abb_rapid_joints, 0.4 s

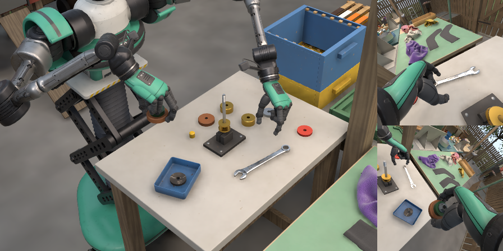R joints 91 57 -57 108 -99 84 -157, 517 -188 1116, -1 0 -100, 90 43 0, 50, tips 15 13 125, 24 78 125, 6 78 126, -10 43 56, -22 42 51. L joints 106 50 -114 92 84 -31 47, 613 157 910, -2 -36 -93, -99 11 -2, 38, tips 15 -11 124, 15 -83 125, 7 -44 74, -10 -40 66, -21 -39 59. Torso joints 241. Base. Camera 1348 -825 1941, -57 51 -64, 70 71 -6
T_ROB_R: MoveAbsJ [91.3,57.4,-56.8,107.9,-98.9,83.7,-157.4], vmax, fine, tool0;
T_ROB_R: g_MoveTo 50.0;
T_ROB_R: Set_thumb [15.5,12.6,124.6];
T_ROB_R: Set_index [23.8,77.6,125.5];
T_ROB_R: Set_middle [6.3,77.7,125.7];
T_ROB_R: Set_ring [-9.9,43.4,55.5];
T_ROB_R: Set_little [-22.1,41.6,51.1];
T_ROB_L: MoveAbsJ [106.2,50.2,-113.9,91.7,84.3,-30.9,47.4], vmax, fine, tool0;
T_ROB_L: g_MoveTo 37.7;
T_ROB_L: Set_thumb [14.5,-10.6,124.4];
T_ROB_L: Set_index [14.6,-82.8,125.2];
T_ROB_L: Set_middle [6.5,-43.8,73.9];
T_ROB_L: Set_ring [-10.2,-40.1,66.1];
T_ROB_L: Set_little [-21.2,-39.0,59.4];
Set_torso [241.4];
Set_base [0.0,0.0,0.0];

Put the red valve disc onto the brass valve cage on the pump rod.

T_ROB_R: g_MoveTo 35.1;
T_ROB_R: Set_thumb [16.4,31.5,121.7];
T_ROB_R: Set_index [22.9,68.9,124.4];
T_ROB_R: Set_middle [6.2,67.1,123.4];
T_ROB_R: Set_ring [-10.0,43.6,55.3];
T_ROB_R: Set_little [-21.8,41.6,51.1];
T_ROB_L: MoveAbsJ [102.6,55.0,-113.2,82.3,92.8,-28.0,40.7], vmax, fine, tool0;
T_ROB_L: g_MoveTo 37.9;
T_ROB_L: Set_index [14.7,-82.9,125.2];
T_ROB_L: Set_middle [6.5,-43.8,74.0];
T_ROB_L: Set_ring [-10.3,-40.2,65.7];
T_ROB_L: Set_little [-20.8,-39.0,59.3];
Set_base [0.1,-0.1,0.0];
